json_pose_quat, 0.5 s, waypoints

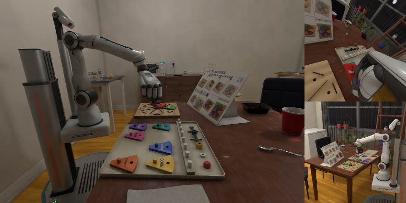R 448 -291 103, 0 -2 -100, 17 -99 2, 0, tips 24 49 154, 26 77 156, 10 64 89, -15 60 80, -31 59 73. Base. Camera 214 -1045 336, 27 93 -26, 96 -29 -4
{"arm": {"position": [0.448, -0.291, 0.103], "rotation": [0.012, 0.996, 0.083, 0.001], "gripper": 0.000, "thumb": [0.024, 0.049, 0.154], "index": [0.026, 0.077, 0.156], "middle": [0.010, 0.064, 0.089], "ring": [-0.015, 0.060, 0.080], "little": [-0.031, 0.059, 0.073]}, "base": [0.000, 0.000, 0.000]}

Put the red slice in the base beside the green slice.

{"arm": {"position": [0.530, -0.196, 0.079], "rotation": [0.005, 1.000, -0.025, 0.002], "thumb": [0.025, 0.057, 0.151], "index": [0.027, 0.069, 0.152], "little": [-0.030, 0.059, 0.073]}}
